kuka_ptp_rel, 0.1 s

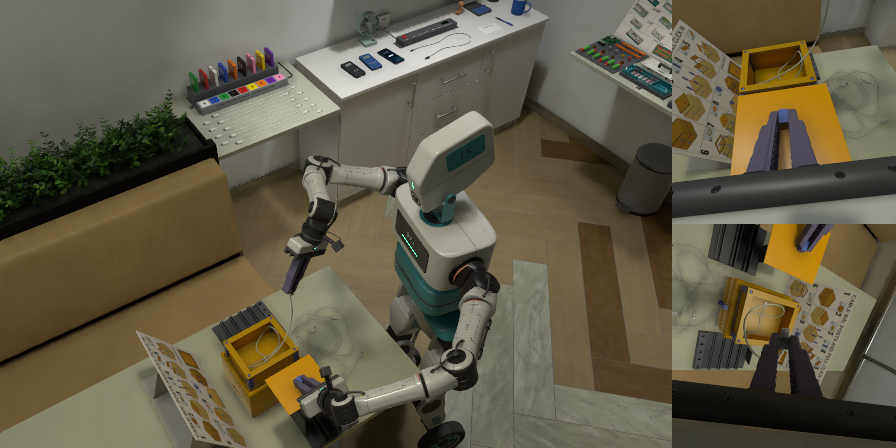R joints 109 13 -76 83 -96 91 138, 548 23 461, 47 19 -86, 79 34 50, 14. L joints 107 49 -123 65 -18 63 -86, 595 229 298, 17 -77 -62, -98 -22 0, 13. Torso joints 395. Base. Camera 886 1101 1906, -28 -63 -72, -92 39 2

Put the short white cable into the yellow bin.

R: PTP_REL {A1 -1.68, A2 0.56, A3 -1.47, A4 2.17, A5 -1.47, A6 -1.74, A7 1.57}
R: GRIP(0.3)
L: PTP_REL {A1 -0.01, A2 -0.05, A3 0.01, A4 -0.09, A5 0.02, A6 0.05, A7 0.01}
L: GRIP(0.0)
